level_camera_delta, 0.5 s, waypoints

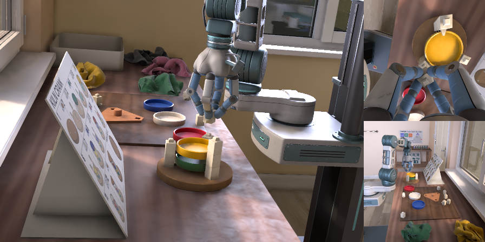R 107 357 1208, 0 100 0, -94 0 33, 19, tips 0 -17 157, 20 0 157, 0 21 157, -18 0 157. Camera 509, 3 31 95, 100 -9 0

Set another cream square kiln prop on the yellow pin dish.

R503530501500498500485t500509496i487499494m500487494r514499493
